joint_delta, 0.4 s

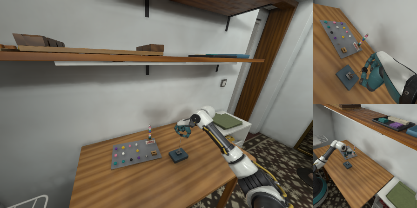R joints 29 58 101 67 -84 -6, 505 -454 177, 0 0 -100, 95 30 0, 8, tips 18 31 106, 18 62 107, 7 45 63, -10 42 56, -22 42 51. Torso joints 313. Base. Camera 105 -50 628, 80 -44 -40, -47 -88 3

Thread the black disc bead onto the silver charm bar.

R492502501501508499492t500502498i501494498m500500500r500500500l500500500 B500500500
